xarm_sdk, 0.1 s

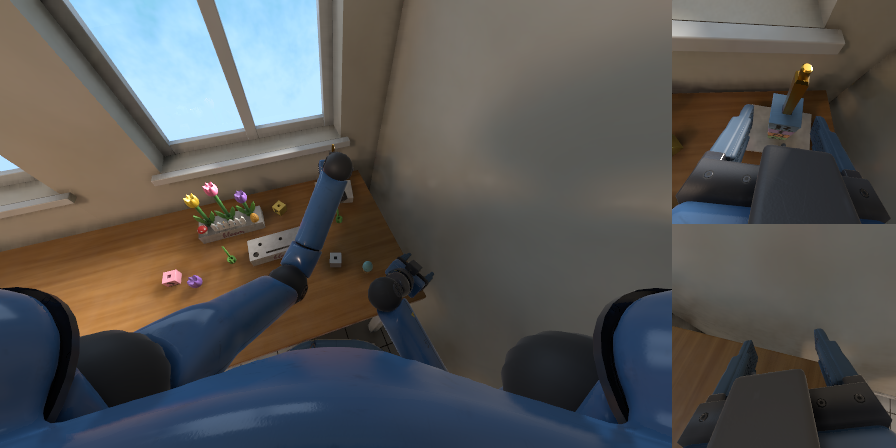R 371 -247 857, 54 -61 -58, -75 -66 0, 72. L 706 10 947, 74 7 -67, 9 -100 0, 72. Base. Head 0 56. Camera 101 0 1492, 56 0 -83, 0 -100 0
right.set_servo_cartesian([371.0, -247.2, 856.5, 179.9, -54.6, -48.8])
right.set_gripper_position(655)
left.set_servo_cartesian([705.6, 10.2, 946.9, 180.0, -48.0, 5.2])
left.set_gripper_position(655)
base.move(0.0, 0.0, 0.0)
head.move(0.1, 56.2)

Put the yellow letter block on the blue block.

right.set_servo_cartesian([393.2, -203.4, 863.5, 179.9, -53.2, -40.3])
left.set_servo_cartesian([670.8, 32.0, 956.6, 180.0, -48.0, 5.7])
base.move(0.0, 0.1, 0.0)
